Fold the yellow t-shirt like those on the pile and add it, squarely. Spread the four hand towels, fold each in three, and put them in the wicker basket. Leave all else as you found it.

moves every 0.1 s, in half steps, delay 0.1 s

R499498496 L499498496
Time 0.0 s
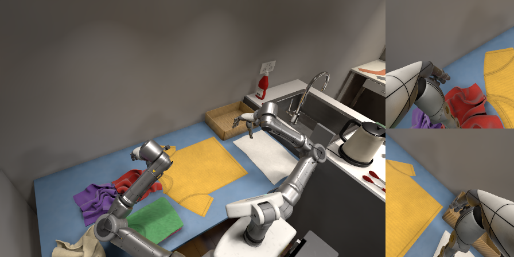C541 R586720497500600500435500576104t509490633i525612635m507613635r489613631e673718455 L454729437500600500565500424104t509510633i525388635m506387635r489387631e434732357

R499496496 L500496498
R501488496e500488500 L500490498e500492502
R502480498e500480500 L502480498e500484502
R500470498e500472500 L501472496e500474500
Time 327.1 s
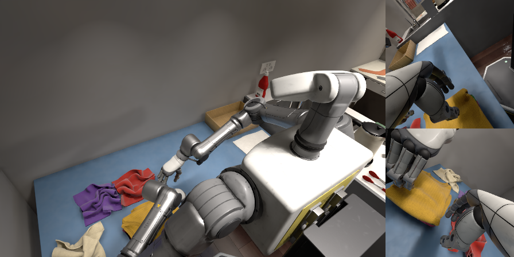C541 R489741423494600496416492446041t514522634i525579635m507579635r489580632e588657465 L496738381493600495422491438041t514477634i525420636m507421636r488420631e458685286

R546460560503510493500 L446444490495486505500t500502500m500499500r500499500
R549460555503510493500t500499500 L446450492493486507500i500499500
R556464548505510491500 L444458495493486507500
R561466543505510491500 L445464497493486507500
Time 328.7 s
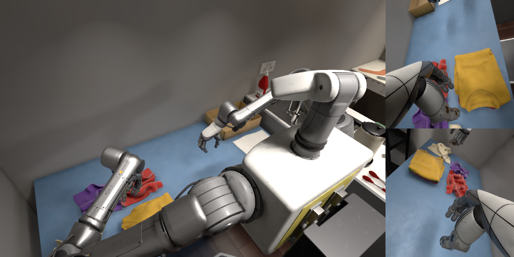C541 R539718461516599505406517471043t514521634i525580635m507580635r489581632e633627478 L448713383481590462459457419044t514479634i525419636m507419636r488419631e438661296

hold
hold
R502498498 L502498500
hold
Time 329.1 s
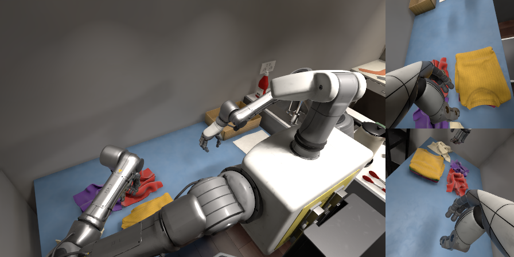C541 R540718461517598505406518472043t514521634i525580635m507580635r489581632e634626478 L447713383481590461461456419044t514479634i525419636m507419636r488419631e437661297

R495498495500502500500 L498498502
R478496487500504502500 L493498505504500499500
R458494476498510502500 L485496508508498497500
R438492467499514504500 L478496512511496494500
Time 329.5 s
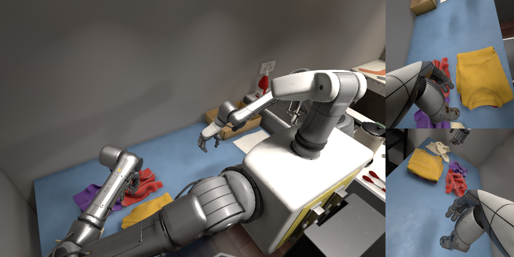C541 R537717459516599504405517474043t514521634i525580635m507580635r489581632e632627478 L446713384482591462460458418044t514479634i525419635m507419636r488419631e437661297

R427492461499518506500 L472496517513494494500
R425490459501518506500 L472496517513494494500
R425490459501518506500 L472496517515494494500
R425490459499518506500e434538490 L474496516515496496500
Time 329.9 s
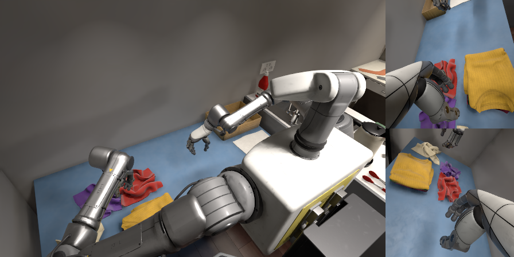C541 R519715450513599502402513488043t514521634i525580635m507580635r489581632e619637477 L440713388488595471462469413044t514479634i525419636m507419636r488419631e438661295

R425490459499518506500e433536488 L472494517514496496500
R425490461501518508500e433536484 L472494517514494496500
R425492461501518508500 L472496517514494496500
R427490459501518508500 L474496516515494496500
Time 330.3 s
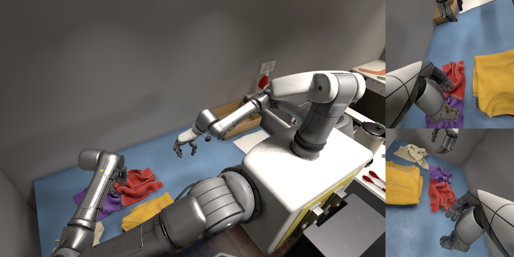C541 R502714442509600500400509501043t514521634i525580635m507580635r489581632e604645474 L433712392492598480465479409044t514479634i525419635m507419636r488419631e438662294

R427490459501518506500 L475496518515494496500
R427490459501518506500 L474496516514496496500
R434490464501516506500 L478496516512496496500
R449492472503512506500e448514476 L484496513512496496500
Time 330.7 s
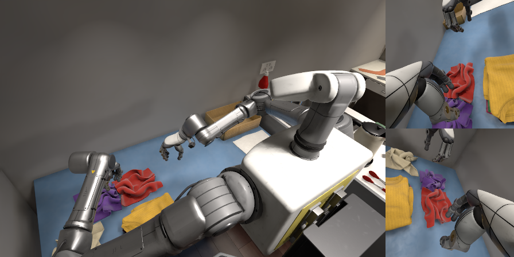C541 R488712434506600499401506512043t514521634i525580635m507580635r489581632e593650470 L428712396496599489467488406044t514479634i525419636m507419636r488419631e439663294

R471496482503508506500 L491496507
R489496492501504504500 L498496502
R502498498
hold
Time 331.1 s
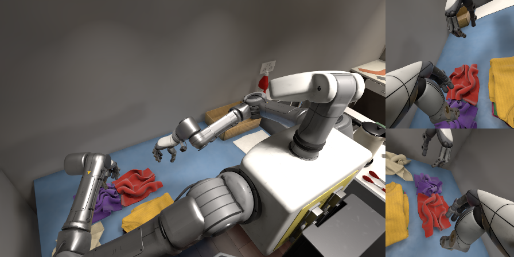C541 R482712431504600499402504518043t514521634i525580635m507580635r489581632e586652466 L426712398498600493468492406044t514479634i525419636m507419636r488419631e439664294

hold
R502502500 L502502498
R502512498e496510499 L502512498e501518504
R504526497e496526499 L504526499e501532504
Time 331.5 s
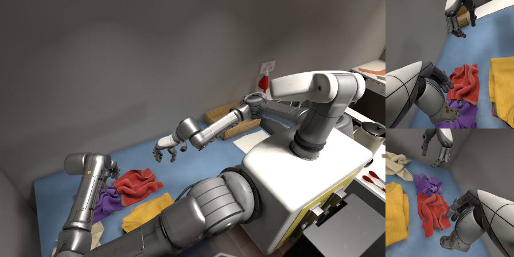C541 R482712432504600499402504517043t514521634i525580635m507580635r489581632e586652466 L426712398498600493468492405044t514479634i525419636m507419636r488419631e439665294

R504540499e498540498 L504538499e501544504
R502548502e497548496 L502548500e501548506
R504550499e497550496 L502550500e501550504
R504546499e498548498 L504546499e501548504
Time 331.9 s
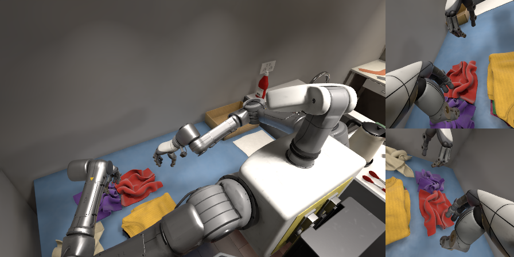C541 R482722432504600499402504517043t514521634i525580635m507580635r489581632e586660466 L426722398498600493468492405044t514479634i525419636m507419636r488419631e440673294

R504544499e498546498 L504542499e501546504
R504542499e496544499 L504540499e501546504
R502540498e496542499 L504538499e499544504
R502538500e496542499 L504538499e499544504
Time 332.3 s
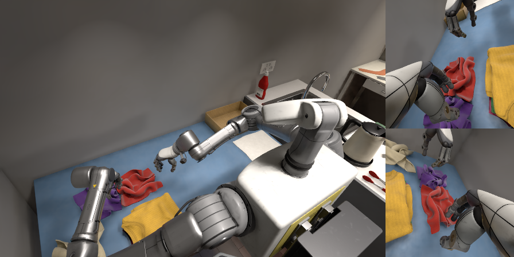C541 R482731432504600499402504517043t514521634i525580635m507580635r489581632e586670466 L426731398498600493468492405044t514479634i525419636m507419636r488419631e440682294

R502540500e496542499 L502540500e501544504
R504540499e498542498 L502540500e501544504
R504536499e496540499 L502536500e499542504
R504526499e496532503 L504526499e496538503
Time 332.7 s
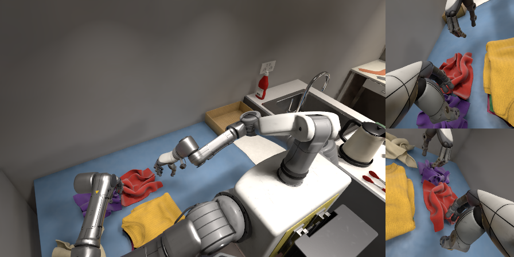C541 R482741432504600499402504517043t514521634i525580635m507580635r489581632e586681466 L426741398498600493468492405044t514479634i525419636m507419636r488419631e440693294

R502512500e494518501 L504512499
hold
hold
R504500497
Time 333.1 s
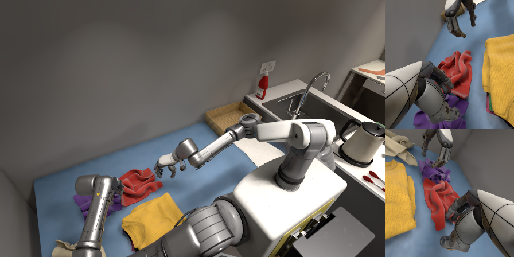C541 R481743432504600499402504517043t514521634i525580635m507580635r489581632e586683466 L426743398498600493468492406044t514479634i525419635m507419636r488419631e440696294

hold
hold
R498502502500494500500 L502500502502506500500
R492504503500486502500t500501500 L505504507504514499500
R485508506501476504500 L508508513504524499500
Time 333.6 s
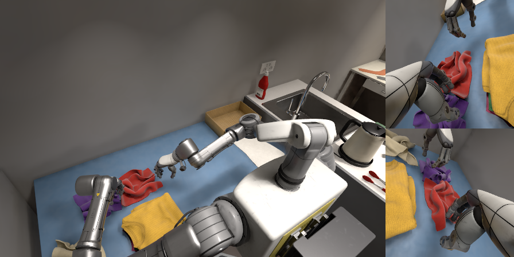C541 R481743432504600499401504516043t514521634i525580635m507580635r489581632e585683466 L426743398498600493467493406044t514479634i525419636m507419636r488419631e440696295

R481512509501470506500i500499500m500499500r500499500 L509514517506532497500
R480514511501468506500 L509518517506536497500
R480516511499468506500t500501500 L508520515504534497500
R481516509499472506500i500499500 L508520513504528497500
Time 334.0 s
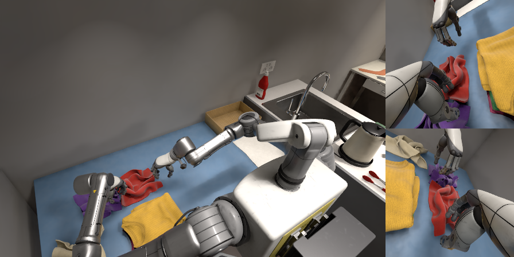C541 R476746434500600500400501493041t514522634i525579635m507579635r489580632e583679466 L427747402498600498445497417044t514479634i525419636m507419636r488419631e438697302

R485518506499474506500 L508522511504524497500
R488520504499478504500 L506524509502522500500
R489520506498482502500 L505526507502518500500
R490520504500486502500 L505528507502512500500
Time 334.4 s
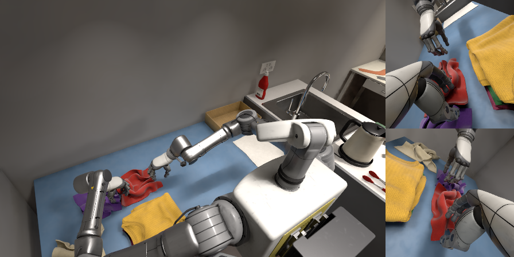C541 R473750435498600499403497476040t514523634i525579635m507579635r489580632e581677466 L428752404500600500432500427044t514479634i525419636m507419636r488419631e439699306

R494522501500488502500e476490492 L505530503500508500500
R496526501500490502500 L504536501500506500500
R498528498500492500500 L504542499500504500500
R498530498500494500500 L502542500
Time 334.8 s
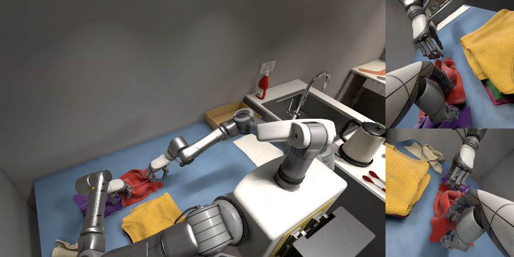C541 R470756436497600499406496467040t514523634i525579635m507579635r489580632e576676464 L429760405500600501426501432044t514479634i525419635m507419636r488419631e440703310

R498526500500494500500 L502536500500502500500
R502522498 L502522500
R504514497 Lt500498500i500501500m500502500r500501500
R504510497 L504498499500500502500i500502500
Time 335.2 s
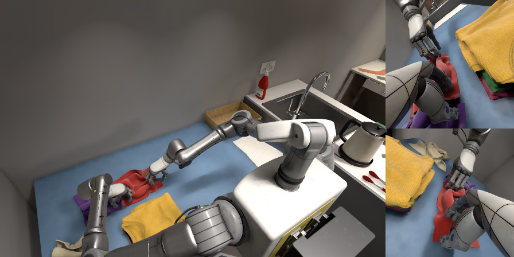C541 R470761436497600499407497463040t514523634i525579635m507579635r489580632e574677462 L428767405501600500426501433044t514479634i525419635m507419636r488419631e442705312

R504508499 L504498499i500501500
R504508499 Lt500498500i500501500r500504500
R502508500 Lt501492498i500504499m500502499r500507500
R502506498 Lt501497500i500503500m500503500r500502500
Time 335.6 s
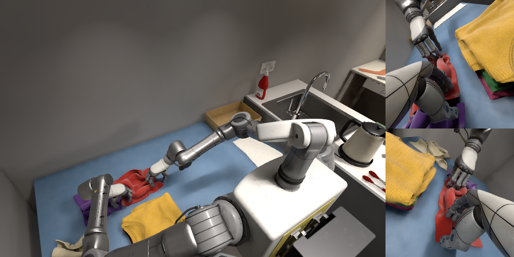C541 R470764436497600499407497463040t514523634i525579635m507579635r489580632e574679462 L428767405500600501426500433040t514477634i525421635m507421636r488421631e442705312

R504506497 Lt501496500i500505500m500505500r500503500
R504506499 Lt500498501r500504500
R504506499 Lt501497500i500505500m500505500r500505500
R504504497 Lt501496500i500505500m500505500r500505500
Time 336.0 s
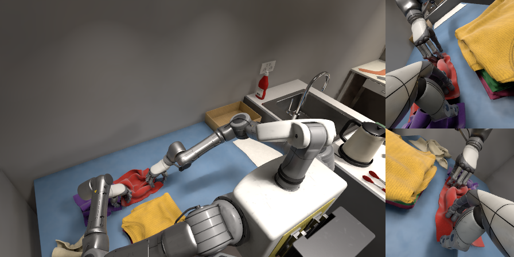C541 R470766436497600499407497463040t514523634i525579635m507579635r489580632e574680461 L428767405500600501426500433030t515472634i525426635m507426635r488426631e442705312

R504504497 Lt501495500i500505500m500505500r500505500
R504504499 Li500505500m500505500r500505500
R504504499 Lt501496500i500505500m500505500r500505500
R504504497 Lt501496500i500505500m500505500r500506500
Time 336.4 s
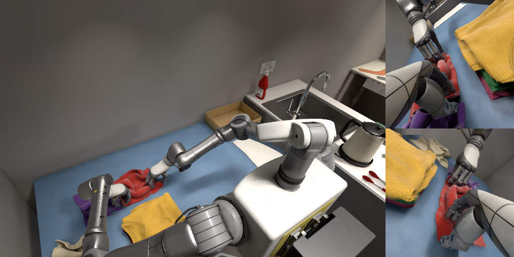C541 R470767436497600499407497463040t514523634i525579635m507579635r489580631e573681461 L428767405500600501426500433019t516467634i525432635m507432635r488432632e442705312

Lt501496500i500505500m500505500
R504502497m500499500 Lt501496500i500504500
Lt500496499i500503499m500502499r500503500
Lt501486495i499508497m500504498r500505500
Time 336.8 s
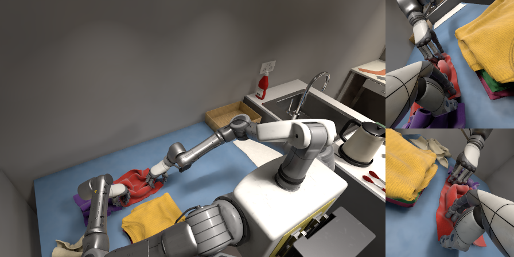C541 R470767436497600499407496463040t514523634i525578635m507579635r489579631e574681461 L429767405500600501426500433009t516462634i525438636m507438636r488438632e442705312

R504502499r500501500 Lt502478491i498512495m499507497r500505500
Lt502478491i498512495m499507497
R504504497m500499501 Lt502479492
Rr500502501 Lt502480491
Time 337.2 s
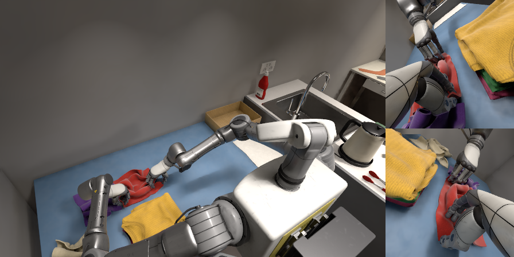C541 R470767436497600499407496463040t514523634i525578635m507579635r489578631e574682461 L428767405500600501426500433000t517457633i525440634m506442634r488443632e442705312

Lt502480491r500501500
Rr500503501 Lt502480491i498513495m500505498
Ri500501500 Lt502480491
Rr500504501 Lt502480491
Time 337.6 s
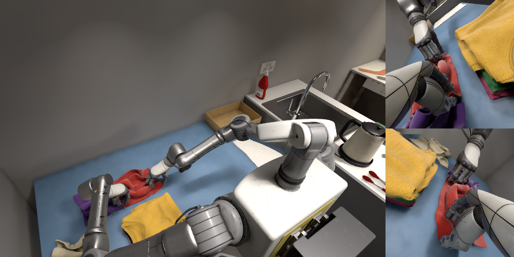C541 R470768436496600499407496463040t514523634i525578635m507579636r489578631e574682460 L429767405500600501426500433000t517457633i525440635m506442634r488444632e442705312

Rm500500499 Lt502480491
Lt502480491
Rr500501501 Lt502480491r500501500
Lt502480491
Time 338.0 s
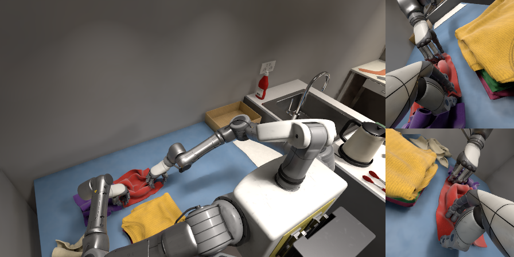C541 R470768436497600499407496463040t514523634i525579635m507579635r489581632e574682460 L428767405500600501426501433000t518456633i526440635m506442634r488444632e442705312

Lt502480491
R504502499r500499500 Lt502480491
Lt502480491
R504502497 Lt502480491
R504504497t500502500i500498500m500498500r500497500 Lt502480491
R506504499t501507499i500497500m500499500r500494499 Lt502480491
R508502501t501516497i499492499m500497500 Lt502480491
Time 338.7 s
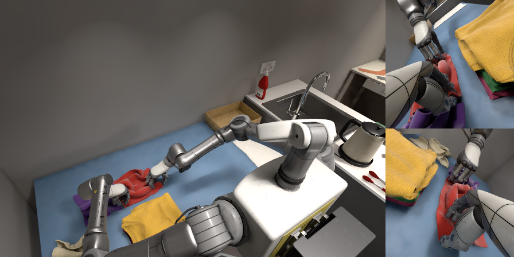C541 R470768436497600499407496463039t514523634i525578635m507579635r489580632e573682460 L428767405500600501426500433000t518456633i526440635m506442634r488445632e442705312

R510502500t502524493i499487497m500494499r500495500 Lt502480491
R510502500t502523493i499486497m500492499r500496500 Lt502480491
R510502500t501516495i499489497m500493499r500496500 Lt502480491
R508502501t499508497i499493498m500494499r500496500 Lt502480491
